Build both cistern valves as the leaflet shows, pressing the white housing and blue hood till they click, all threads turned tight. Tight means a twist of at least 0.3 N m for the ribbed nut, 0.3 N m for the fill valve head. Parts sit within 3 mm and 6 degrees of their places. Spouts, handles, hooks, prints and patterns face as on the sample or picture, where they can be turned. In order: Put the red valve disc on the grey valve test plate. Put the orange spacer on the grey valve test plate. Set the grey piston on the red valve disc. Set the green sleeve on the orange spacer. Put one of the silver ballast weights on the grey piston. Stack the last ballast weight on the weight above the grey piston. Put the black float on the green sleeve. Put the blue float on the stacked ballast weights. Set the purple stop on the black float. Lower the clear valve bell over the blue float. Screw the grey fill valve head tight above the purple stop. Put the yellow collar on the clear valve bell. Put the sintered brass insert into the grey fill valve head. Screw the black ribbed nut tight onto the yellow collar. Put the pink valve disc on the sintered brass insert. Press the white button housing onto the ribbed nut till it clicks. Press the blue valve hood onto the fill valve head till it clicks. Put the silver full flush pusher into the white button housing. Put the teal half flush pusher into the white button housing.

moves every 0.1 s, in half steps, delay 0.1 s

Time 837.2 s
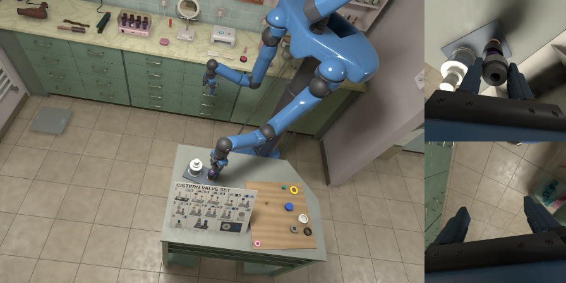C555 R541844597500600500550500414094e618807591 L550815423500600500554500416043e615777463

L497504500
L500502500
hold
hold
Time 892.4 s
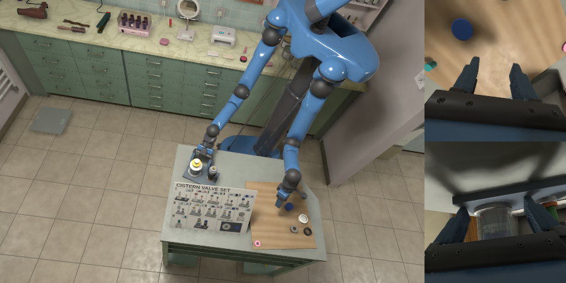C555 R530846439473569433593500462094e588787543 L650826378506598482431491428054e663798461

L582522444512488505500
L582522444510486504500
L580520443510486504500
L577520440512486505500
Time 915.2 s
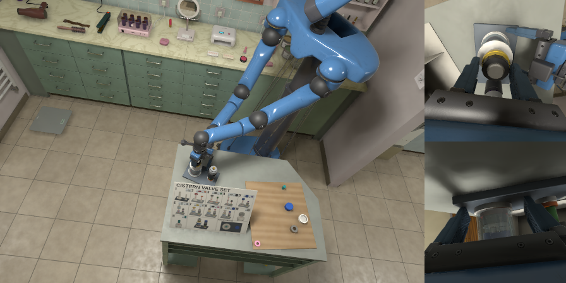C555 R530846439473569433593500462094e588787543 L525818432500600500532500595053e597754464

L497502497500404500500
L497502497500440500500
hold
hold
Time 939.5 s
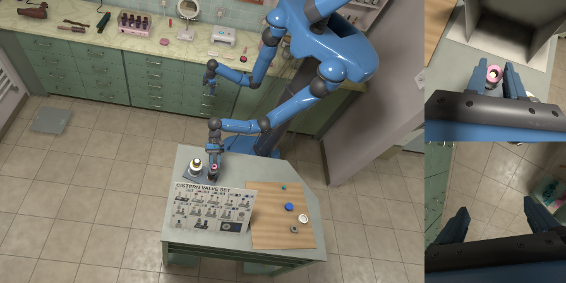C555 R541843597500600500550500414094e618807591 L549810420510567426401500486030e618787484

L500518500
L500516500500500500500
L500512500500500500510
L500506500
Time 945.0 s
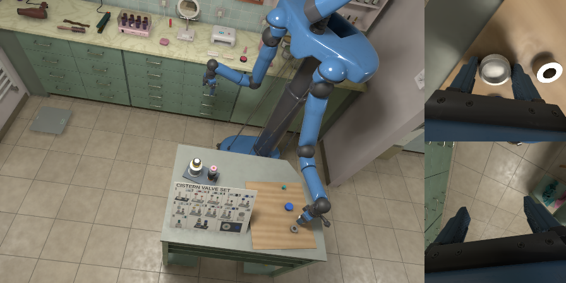C555 R541843596500600500550500414094e618807591 L682849368500600500416500445060e676792448

L500500503500500500460
L501500501500500500460
L500498500500500500460
hold
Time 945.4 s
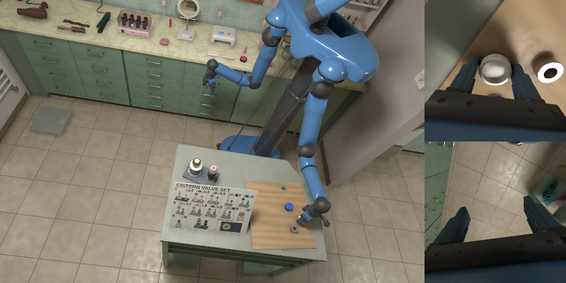C555 R541843597500600500550500414094e618807591 L682849369500600500416500445050e676792448

L500500500500500500460
L500500500500500500490
L500498500500500500490
L500488500500500500490
L497472503499500499500
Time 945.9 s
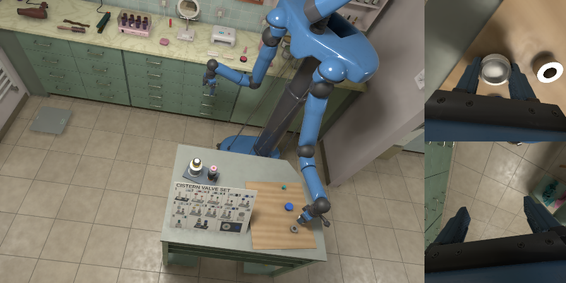C555 R541843596500600500550500414094e618807591 L682847369500600500416500445049e676792448

L484452509493500499500
L466438520487502499500
L444438533489502501500
L429448544490500502500
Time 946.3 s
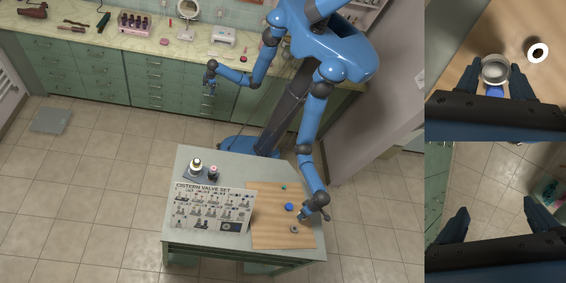C555 R541843596500600500550500414094e618807591 L674836373500600492416496446049e673796455

L419460549490502502500
L414468552492502503500
L411474552490502505500
L409476551492502506500
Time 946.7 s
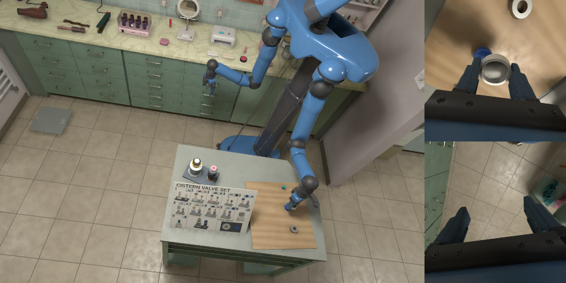C555 R541843596500600500550500414094e618807591 L656828384498599484415490448049e668801466

L409476551493502507500
L408476549493502507500
L406478548492502509500
L406478545494502510500
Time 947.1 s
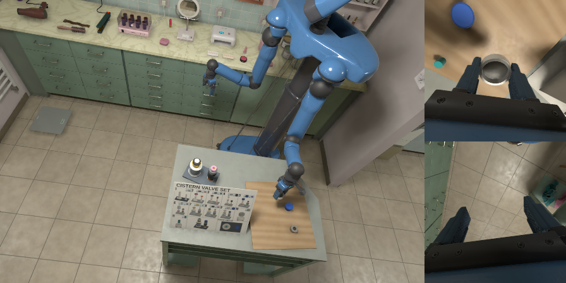C555 R541843597500600500550500414094e618807591 L635823395493597478415482450049e664803474

L406478545496502510500
L406476545496502510500
L406476542498504511500
L405476541499504510500
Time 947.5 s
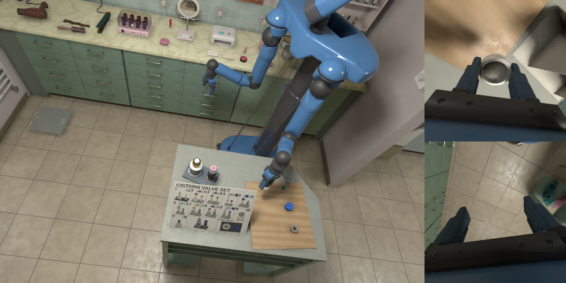C555 R541843597500600500550500414094e618807591 L615818405485596476416475452049e659803477

L403476540501502511500
L402476538502502510500
L401476535503504508500
L403474534505504507500
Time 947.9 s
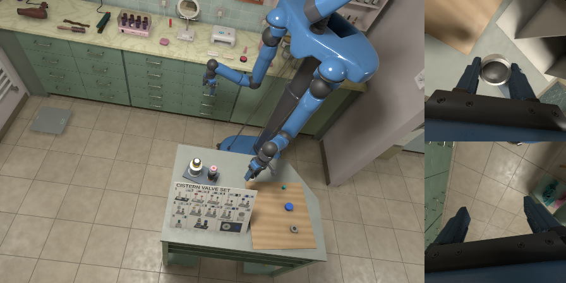C555 R541843597500600500550500414094e618807591 L593812413478595477417470453049e651801475

L403476534505502507500
L401476533504502504500
L401476530506504502500
L402474528507504501500
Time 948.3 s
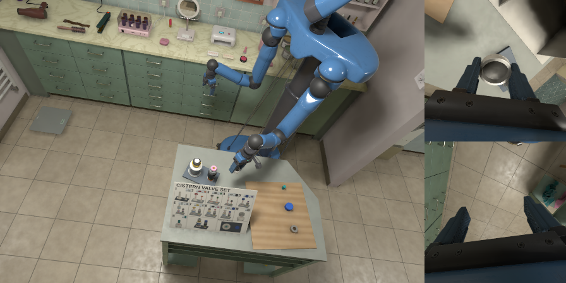C555 R541843597500600500550500414094e618807591 L568807421475595482417470454049e638796472

L402476528508502500500
L401476527507502498500
L402478525507502495500
L402482523509502492500
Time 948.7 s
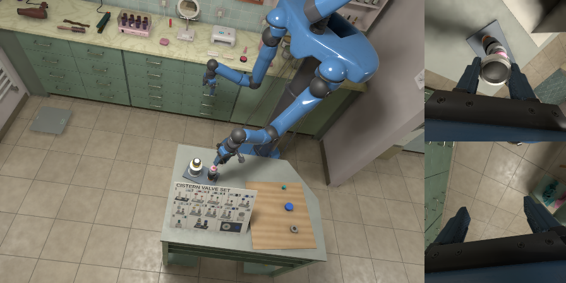C555 R541843596500600500550500414094e618807591 L549802426478597487415474453049e622786469

L402492523509502490500
L406500524509502487500
L427512518510502482500
L452520511511502478500
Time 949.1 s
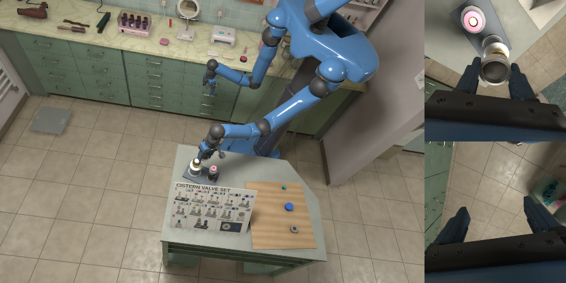C555 R541843597500600500550500413094e618807591 L529803431489599495412488453049e605768466

L473526506509500481500
L487528502506500487500
L497522500
L500512500501500499500
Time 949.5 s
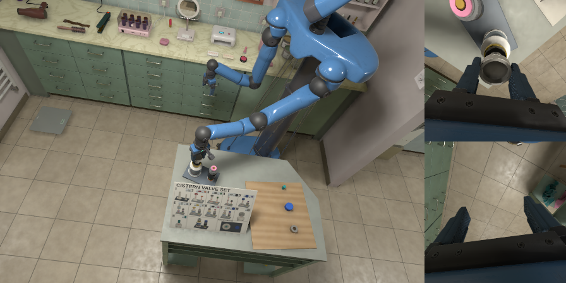C555 R541843596500600500550500414094e618807591 L525809432500600500412500453049e598756465

hold
hold
L500508500
L500516500497500500500
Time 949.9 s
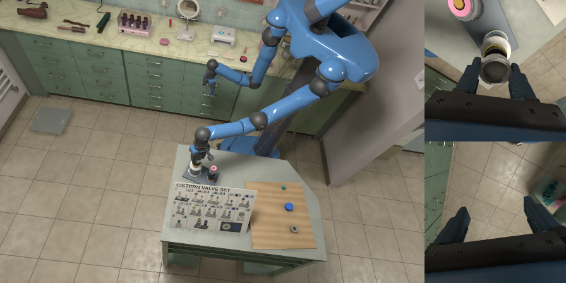C555 R541843597500600500550500414094e618807591 L525810432500600501412500453049e598756465

L500516500
L500514500
L500512500
L500510500
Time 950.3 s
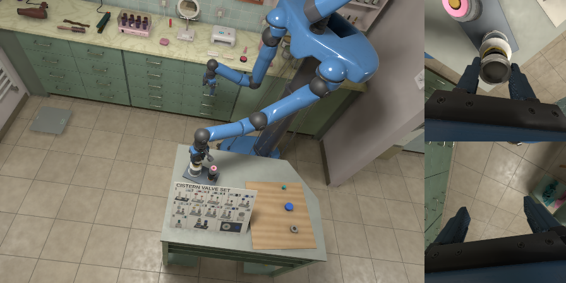C555 R541843597500600500550500414094e618807591 L525813432500600499412500453049e598756465

L500506500
hold
hold
L501504499
L501512499
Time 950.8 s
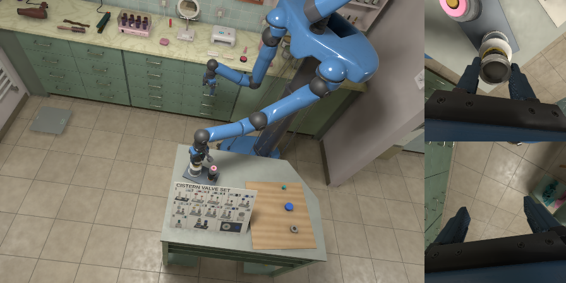C555 R541843597500600500550500413094e618807591 L525814432500600499412500453049e598756465

L501516499
L501524499
L501532499
L501540499
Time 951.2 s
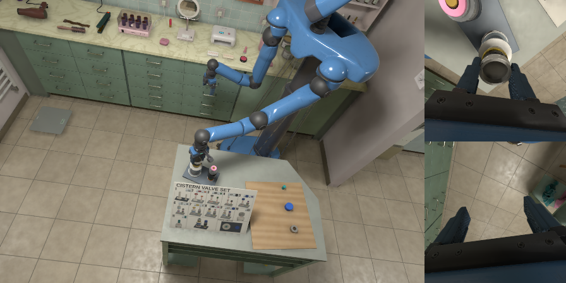C555 R542843597500600500550500414094e618806591 L525814432499600499412499453049e598755465

L501546499
L501550499
hold
L501550499
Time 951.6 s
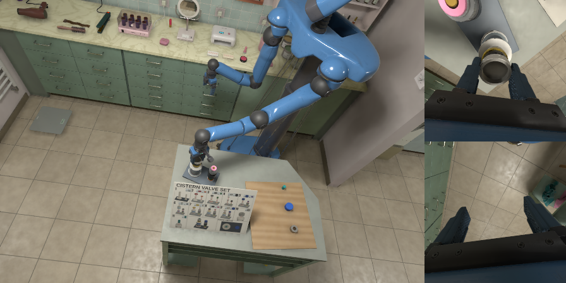C555 R542843597499600500550500414094e618807591 L525815432499600499412499453049e597754464

hold
hold
L501540499
L501530499
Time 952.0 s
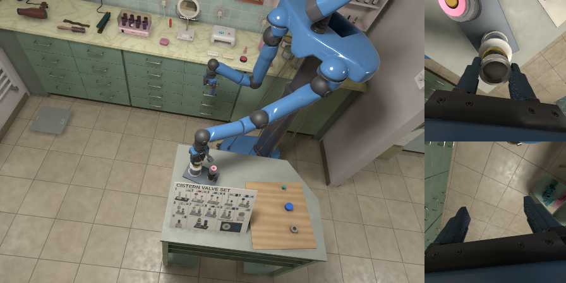C555 R542843597499600500550500414094e618807591 L525815432499600499412499453049e597754464

L501518499
L501508499
L501504499
L501502499
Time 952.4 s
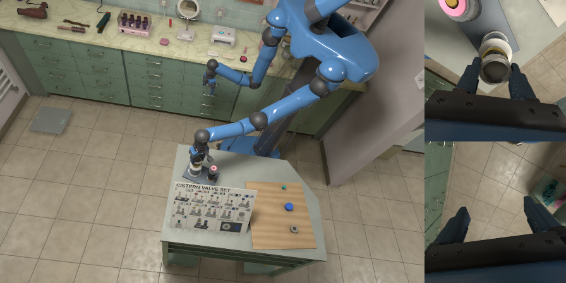C555 R541843597500600500550500413094e618807591 L525815432499600499412499453049e598757465

L501500499
L501498499
hold
hold
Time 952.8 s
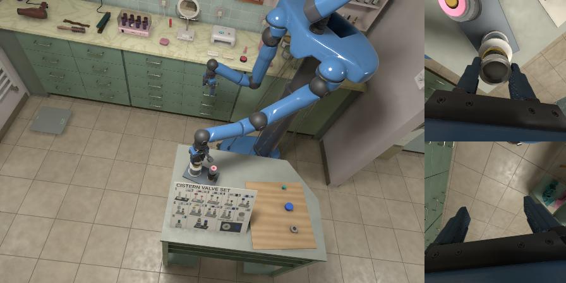C555 R541843597500600500550500413094e618807591 L525815432499600499412499453049e598757465

L501504499
L501508499501500499511
L501510499
hold
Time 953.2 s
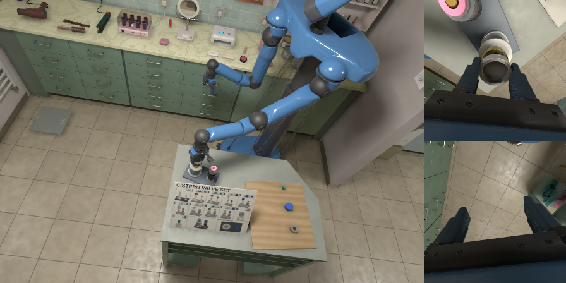C555 R542843597500600500550500413094e618807591 L525815432500600499412499453053e598756465

hold
hold
hold
hold
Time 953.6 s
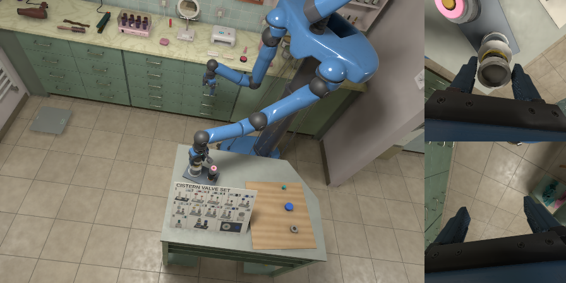C555 R541843596500600500550500414094e618807591 L525816432500600500412500453060e598756465

hold
hold
L500488500499500501500
L501472499499500504500
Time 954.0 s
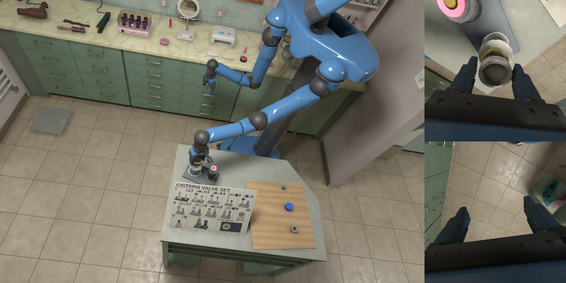C555 R541843597500600500550500414094e618807591 L525815432500600499412499453060e598757465

L511458497496500510500
L522448493492500515500
L545458486492500515494
L575480476492500515500
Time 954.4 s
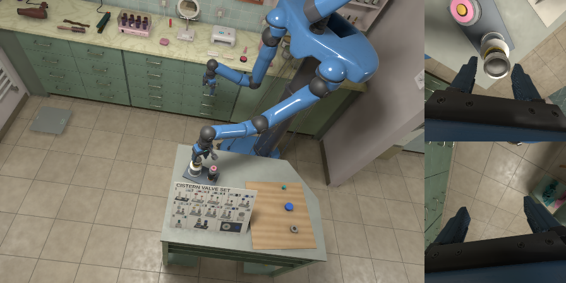C555 R541843597500600500550500413094e618807591 L530805430490599495412489453060e606769466

L596500468492500512500
L604514464492500509500
L604520464491500508500
L604522464492500506500
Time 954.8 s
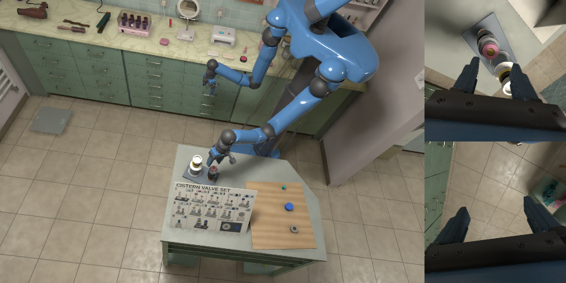C555 R541843596500600500550500414094e618807591 L555807422481597487414477455054e623786468

L606522466492498503500
L606522466493498502500
L603522466493500499500
L603522463494500498500
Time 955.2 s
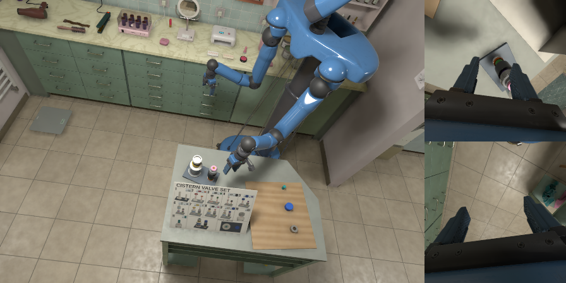C555 R541843597500600500550500414094e618807591 L575812415479596483414474456054e640796470

R500500500 L601524464496498496500
L603526466497498495500
L603528466497500492500
L600534466500500492500
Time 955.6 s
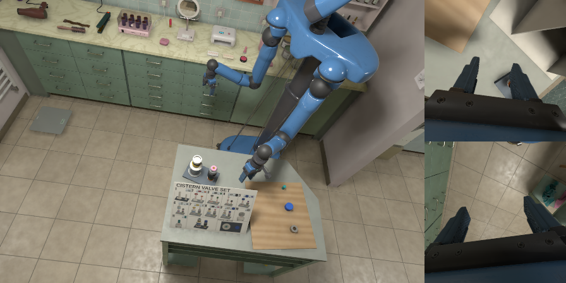C555 R541843597500600500550500414094e618807591 L598817408483596480414475456054e652801473

L596544468504498490500
L592554469505498488500
L578558473509500487500
L553552483519500485500
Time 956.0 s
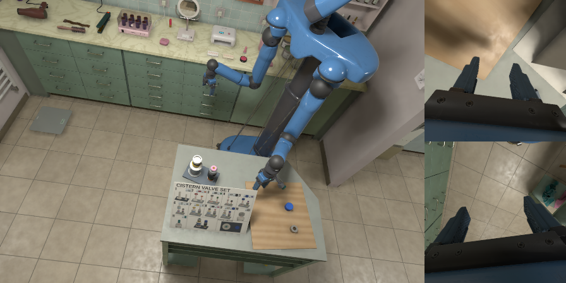C555 R541843597500600500550500414094e618807591 L619830400492599487412487454054e659802474

L531544490525500484500
L515538495521500489500
L507528498512500492500
L503518500
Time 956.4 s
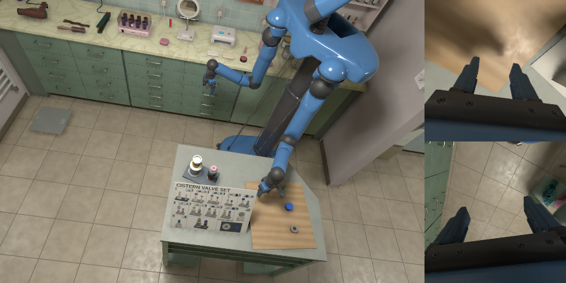C555 R541843596500600500550500414094e618807591 L622838399500600500412500453054e658800468

L500508500
hold
hold
hold
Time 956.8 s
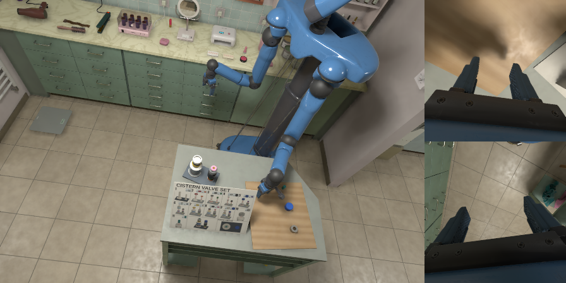C555 R541843597500600500550500414094e618807591 L622838399500600500412500453054e657800468

hold
R500490500e500490500 L500490500e500490500
R500474500e500474500 L500474500e500474500
R500462500e500462500 L500462500e499462499
R501460501e500458500 L501460501e500458500
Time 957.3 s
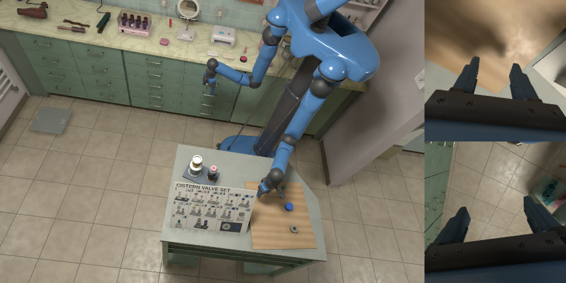C555 R541839596500600500550500413094e618802591 L622835399500600499412500453054e657795468

R501466501e500464500 L501466501e500464500
R500482500e500478500 L500482500e500478500
hold
hold
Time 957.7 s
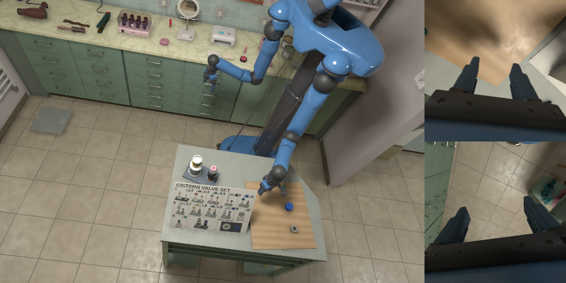C555 R541834597500600500550500413094e618797591 L622829399500600499412500453054e657790469

L500498500
hold
hold
L507500498
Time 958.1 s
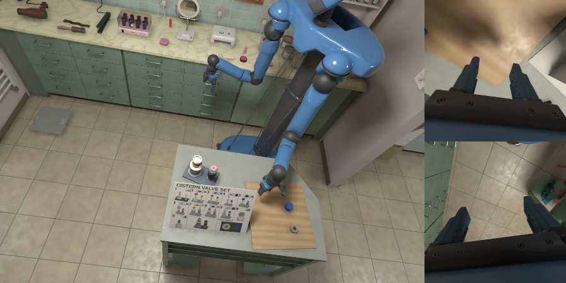C555 R541834597500600500550500414094e618797591 L622829399500600499412500453054e657790469

L518502495
L538504488
L560506481
L578510476
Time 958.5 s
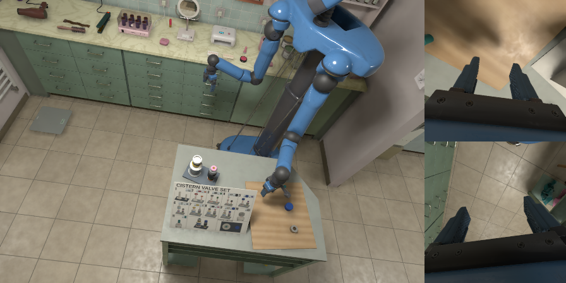C555 R541834597500600500550500414094e618797591 L632830396500600499412499453054e660791468

L589512472
L593512471501498499500
L592512469
L585514471500500500500
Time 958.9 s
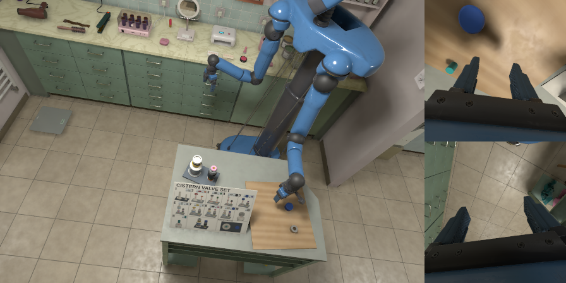C555 R541834597500600500550500414094e618797591 L653833389500600500412500453054e666791467

L575516476
L556518483
L536518489
L519514493
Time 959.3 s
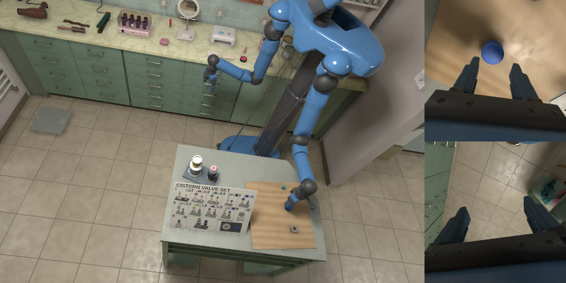C555 R541834596500600500550500413094e618797591 L664837386499600500412500453054e670790465

L507508495
L500504500
hold
hold
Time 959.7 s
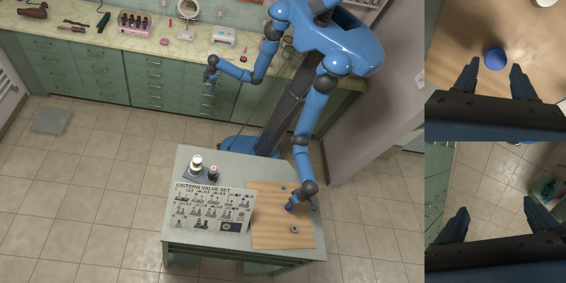C555 R541834597500600500550500414094e618797591 L664838386500600500412500453054e670790465

L500508500
L500520500
L500532500
L500540500
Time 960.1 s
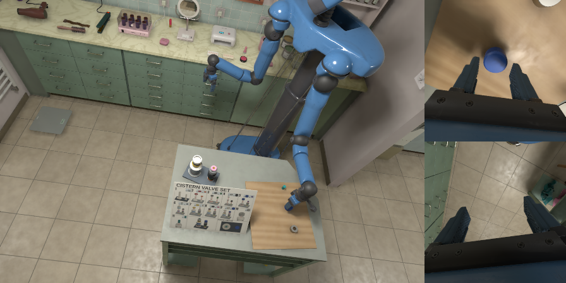C555 R541834597500600500550500414094e618797591 L664843386500600500412500453054e670790465

L500534500
L500522500
L500510500
hold
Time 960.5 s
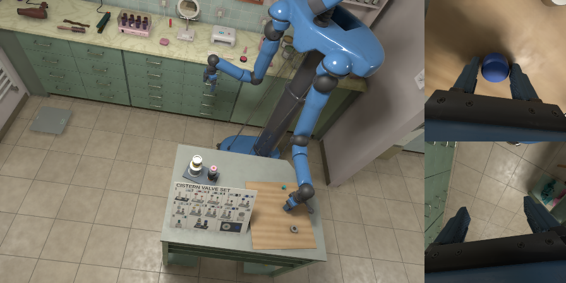C555 R541834596500600500550500414094e618797591 L664848386500600500412500453054e670791465

hold
L500500500500500500460
L500500500500500500460
L500500500500500500460
hold
L501498501500500500460
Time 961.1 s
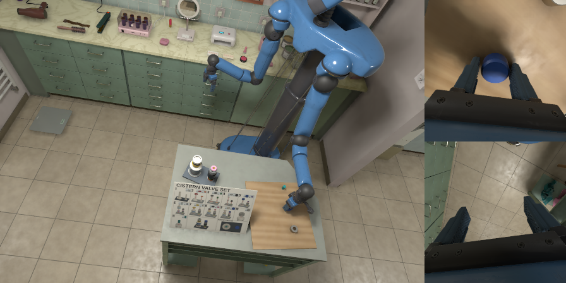C555 R541834597500600500550500414094e618797591 L664848386500600500412500453044e670791465

L501498501500500500490
L500492500500500500490
L497480500500500500490
L485464508499500499500
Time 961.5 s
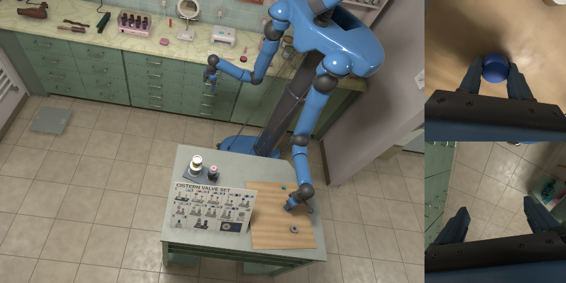C555 R541834596500600500550500414094e618797591 L664846386500600500412500453043e670791465

L463450521496500499500
L440446535494502500500
L423452544496502502500
L414460549496502502500
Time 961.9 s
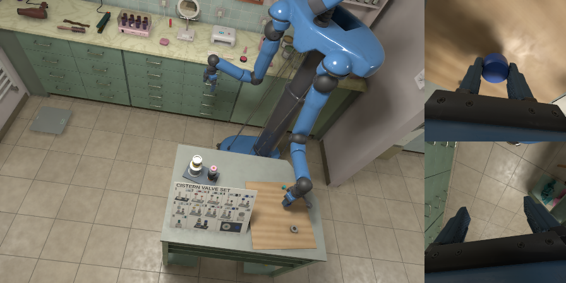C555 R541834596500600500550500413094e618797591 L654836391500600496411498454043e667793471

L409466548495502503500
L409468548495502506500
L406468545495502506500
L405468544495502506500
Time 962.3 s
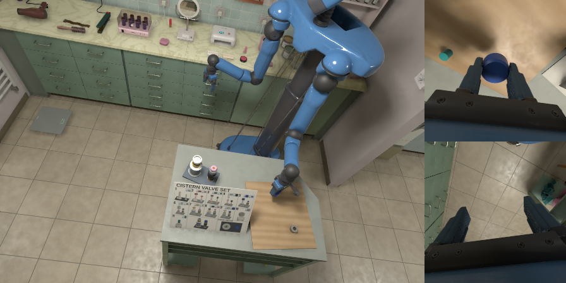C555 R541834596500600500550500414094e618797591 L631827403497600491411494455043e664794478

L403466540495502509500
L403466537495504509500
L400466534496504507500
L400468531498502509500
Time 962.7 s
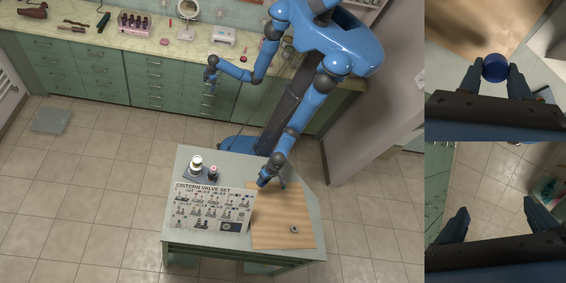C555 R541834597500600500550500414094e618797591 L612821411492599488410488457043e658793478

L400468528499502507500
L398466527500502506500
L397466523500504506500
L398466519502504504500
